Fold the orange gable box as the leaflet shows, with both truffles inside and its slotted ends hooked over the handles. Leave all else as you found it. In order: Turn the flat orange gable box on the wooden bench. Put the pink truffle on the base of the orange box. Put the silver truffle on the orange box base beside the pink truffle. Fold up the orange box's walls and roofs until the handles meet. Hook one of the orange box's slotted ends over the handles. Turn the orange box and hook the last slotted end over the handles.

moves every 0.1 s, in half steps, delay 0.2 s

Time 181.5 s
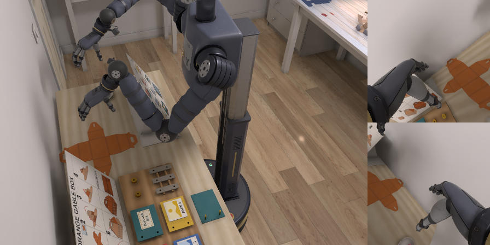C545 R388734586486598487426481436096t515488623i521606624m504606625r487607622l472604602e462679676 L415735502500600500597500525096t515512623i521394624m504394625r487393622l472396602e484750492

B519502536
R503498503 L503498503 B515501527
B510501519
B505501511
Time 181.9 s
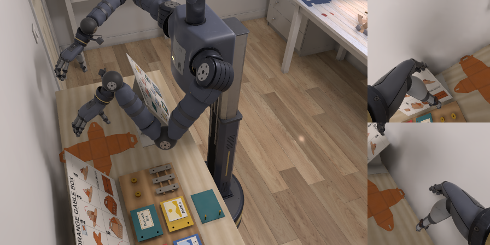C545 R376734564488598486434481427096t515488623i521606624m504606625r487607622l472604602e436679661 L413735484500600500593500537096t515512623i521394624m504394625r487393622l472396602e483750482

R504498505 L501498504
hold
hold
hold
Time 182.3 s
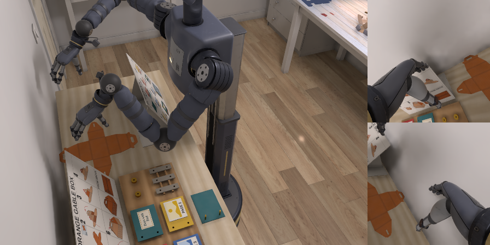C545 R374733561488598485436481425096t515488623i521606624m504606625r487607622l472604602e430679658 L413735481500600500592500539096t515512623i521394624m504394625r487393622l472396602e482750480

L500500497
hold
hold
hold
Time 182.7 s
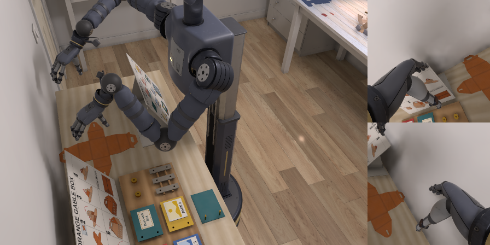C545 R374733560488598485436481425096t515488623i521606624m504606625r487607622l472604602e430679658 L413735481500600500592500539096t515512623i521394624m504394625r487393622l472396602e482750480

hold
R500500500
Lm500501500 B500500500
Li498500500m500515500r500508501l500501501
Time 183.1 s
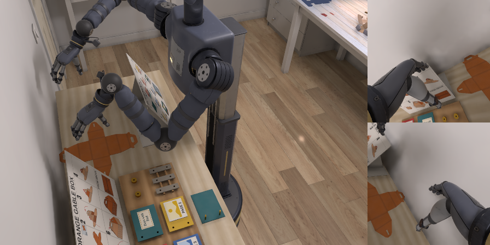C545 R374733560488598485436481425096t515488623i521606624m504606625r487607622l472604602e430679657 L413734481500600500592500539096t515512623i521394624m504394625r487393622l472396602e482750480

Li496500500m500547485r500538496l502520507
Li495500500m501555465r502563471l505552499
Lm502543453r502555450l507563471
Li498500500m502519463r502528451l505543452
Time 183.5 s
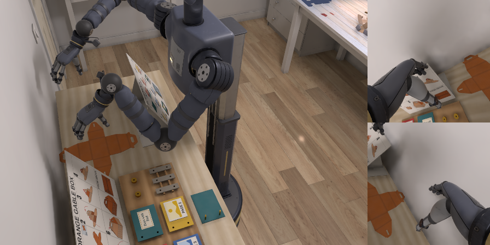C545 R374733560488598485436481425096t515488623i521606624m504606625r487607622l472604602e430679657 L413735481500600500592500540087t515512623i518395624m504426619r487418621l473407607e482750480

Lr501505472
Ll501500484
Lr500499497l501500498
R500504497t500508501i500492501m500492500r500492500l500494503 L502504509501506502500t500492501i500508501r500500498l500499497e506504495
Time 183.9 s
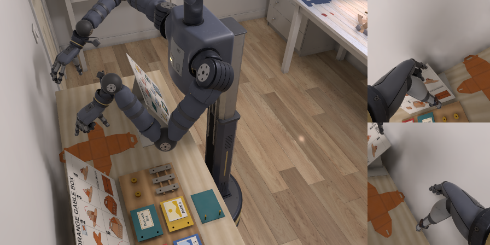C545 R374733560488598485436481425096t515488623i521606624m504606625r487607622l472604602e430679657 L413735481500600500592500540071t515512623i516395624m506457575r490460568l478462563e482750480

R501510492t500512501i500488501m500488500r500488500l500491505 L504510526502518506500t500488501i500511501l500499497e518508482
R501518486t500512501i500487501m500488500r500488500 L507518542504532507500t500487501i500512501e532514470
R500524482t500512500i500489500m500488500r500488500l501494503 L510526555505542509500t500489498i499513492e541514459
R500530482t500512500i500489500m500488500r500488500l501492503 L512532563506548510500t500489491i500514486e545514451
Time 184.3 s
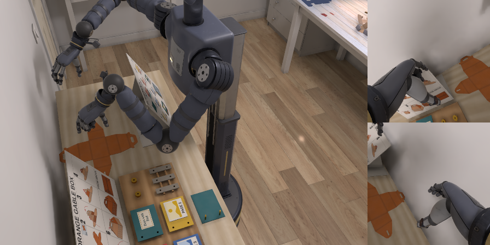C545 R374735559488598485436481425084t515497624i521596626m504597625r488597622l472598606e429679657 L413736485497600501595502531058t515503624i516404625m506457574r490460566l478461560e484750478

R499532480t500513500i500489500m500488500r500488500l501490502 L513532565508550512500t500488484i500511485e545510445
R499532480t500512500i500489500m500488500r500488500l500489501 L515534566508550512500t501487494i501504502m500500499r500500499l500500499e544502441
R499532480t500511500i500488500m500488500r500488500l500488500 L516536565508550512500t499500497i500500497m500499500r501500500e542498445
R500536482t500509500i500493500m500490500r500493500l500488500 L519538565508550512500t499499498i500501499r501500500e541504468
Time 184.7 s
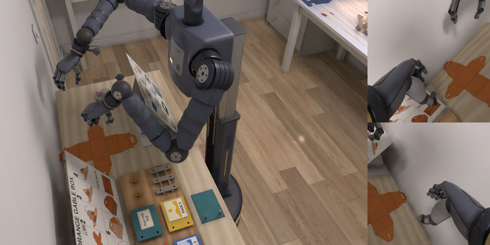C545 R374742555488598485436481425056t515511624i521582626m504583625r488583622l473587609e425681653 L416743499491599507599509495034t516488614i516420611m506457574r490460566l479461560e493753468

R500538482t500502500i500494500m500495500r500495500l500495500 L519538565508550512500t500492494i501511493m500500498r500500499l501500498e538510486
R498538483t500502500m500497500r500497500l500496500 L519540565508550512500t500501497i500500497m500501500r499500500l501500500
R499540480500502500500 L521542564508550512500t500498501i500502499
R499546480t501510498i500494499m500497499 L522546563508548512500t500504498i499494499m500500501r500500501l500500501
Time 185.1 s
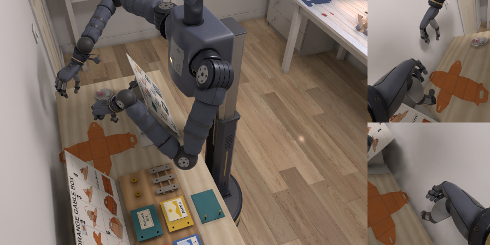C545 R374750551488598485436481425037t515520624i521572626m504572625r488573622l473575609e421683649 L419751513487598516590519460025t515482610i516426611m506456573r490460565l479461558e502754461

R499550480t500502500i500498500m500499500 L522552563508548512500t500502497
R499552480i500501500 L522556563508550512500
R500558482m500501500 L524560561508550512500
R500564482 L523566557506546510500
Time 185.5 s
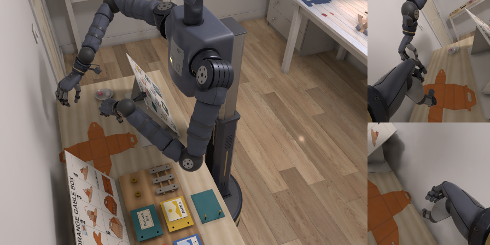C545 R374760546488598486436481426029t515525624i521568625m504570625r488572622l473574609e418689644 L424762528486596526567528431031t515485608i516421609m506457574r490460566l479461559e507755459

R498566483 L522568550505540509500
R498568486e493542474 L519570544505534509500
R500568487e495540475 L516572537504526507500
R501566489e499542477 L512568529504518505500
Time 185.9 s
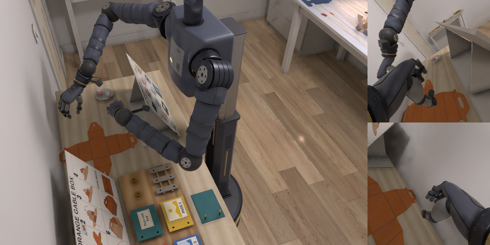C545 R373776542488598486436481426033t515523624i521571626m504571625r488572622l473574609e415700637 L430778542489593535536536414032t515486608i515421609m506457574r490460566l479461559e506755461

R502562493e503542482 L510564521503514503500
R500558494e506540482 L507560518500510503500
R500558494e507544481 L507560518500508503500
R500560494e508542482 L506560513501508502500
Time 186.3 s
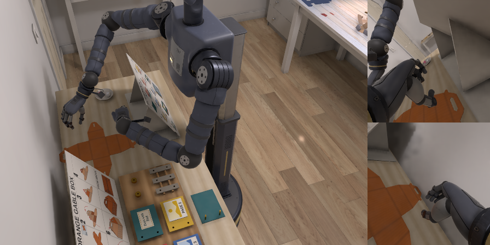C545 R374790540488598486436481426033t515523624i521571626m504571625r488572622l473574609e415709633 L432793547491592537524539411032t515486608i515421609m506457574r490460566l479461559e506757465

R500560497e510542481 L505560509501506502500
R500552497e510536484 L502552506
R500540497e510530487 L503540503
R500524500e508518493 L501524502
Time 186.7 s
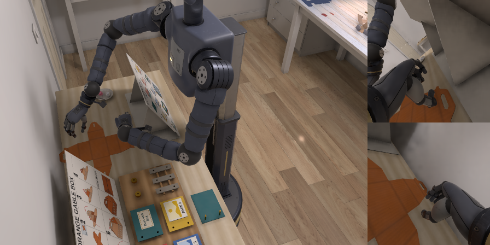C545 R374802540488598486436481426033t515523624i521571626m504571625r488572622l473574609e417715629 L433804549491592539520539410032t515486608i515421609m506457574r490460566l479461559e506758469

Re503506497 L500510500
hold
L500500500500502500500
R500500500
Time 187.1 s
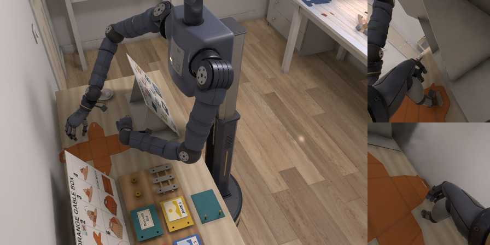C545 R373806539488598486436481426033t515523624i521571626m504571625r488572622l473574609e418720627 L433809550491592539520540410032t515486608i515421609m506457574r490460566l479461559e506758471

hold
R503504500 L503504500492500499500
R506508500 L505510503478500495500
R506514500 L507516505469500492500
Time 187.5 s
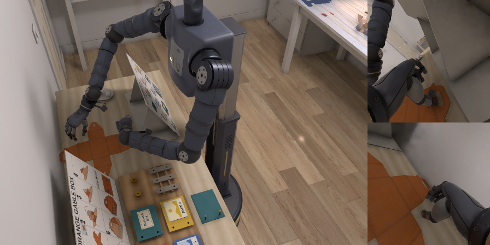C545 R373806539488598486436481426033t515523624i521571626m504571625r488572622l473574609e418720627 L433809550492592538519539410032t515486608i515421609m506457574r490460566l479461559e505758471

R506518500 L505520506468500493500
R504520499 L504522505478498495500
R503518500 L503520500490498498500
R502512499 L502514499
